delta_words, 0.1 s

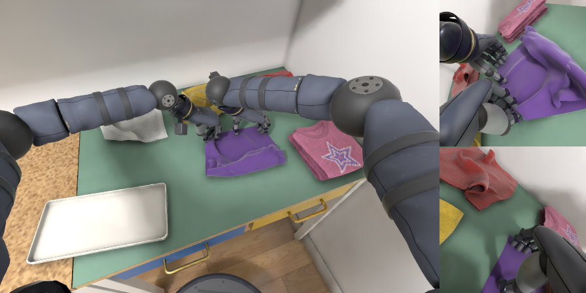R 96 528 487, 1 100 0, 95 -1 33, 62, tips 15 8 124, 21 86 125, 4 85 125, -13 86 122, -28 88 109. L -34 527 442, 1 100 1, -95 1 -32, 0, tips 16 -46 121, 22 -58 125, 4 -52 123, -13 -52 122, -28 -53 109. Base. Head 5 52. Camera 1342, 0 79 62, 100 0 0

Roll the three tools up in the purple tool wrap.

R down 3 tipaway 0 open 1t499501501i500500500m500501500r500500500l500500500 L right 0t502490496i499511496m500501499r500500500l500500500
